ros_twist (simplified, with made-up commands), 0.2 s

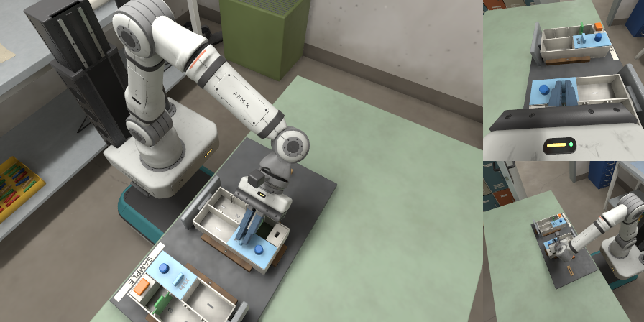R 540 -141 79, 3 -79 -62, -100 -4 0, 7. Camera 691 -312 722, -36 42 -83, 80 60 -4

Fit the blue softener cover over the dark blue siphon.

twist: {linear: {x: 0.000, y: 0.000, z: -0.002}, angular: {x: 0.03, y: -0.01, z: 0.00}}
gripper: {position: 0.038}
